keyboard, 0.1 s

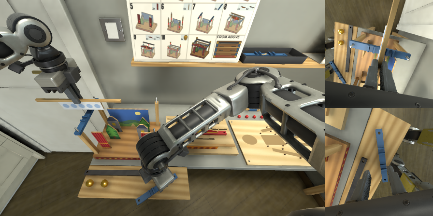R -18 472 120, 1 100 0, 59 0 -81, 34. L -293 296 318, 1 100 0, 1 0 100, 7. Base. Head -7 47. Camera 593, 0 73 68, 100 0 0

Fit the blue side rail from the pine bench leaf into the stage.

R> f19 s3 e1 L> x7
